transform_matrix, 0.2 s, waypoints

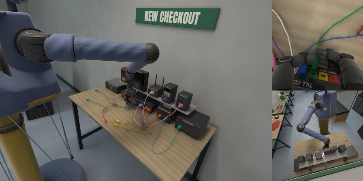R 735 -249 35, 5 -8 -100, -7 99 -8, 0, tips 0 -14 159, 15 4 160, -15 13 160. Base. Camera -145 -1050 787, 68 58 -45, 67 -74 6
matrix: -0.996 -0.073 0.047 0.735 -0.077 0.994 -0.080 -0.249 -0.040 -0.084 -0.996 0.035; gripper: 0.000; thumb: 0.000 -0.014 0.159; index: 0.015 0.004 0.160; middle: -0.015 0.013 0.160
base: 0.000 0.000 0.000

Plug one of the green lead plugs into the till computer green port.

matrix: -0.996 -0.073 0.048 0.740 -0.078 0.991 -0.106 -0.249 -0.040 -0.110 -0.993 0.037; thumb: 0.000 -0.012 0.158; index: 0.015 0.003 0.160; middle: -0.015 0.010 0.159
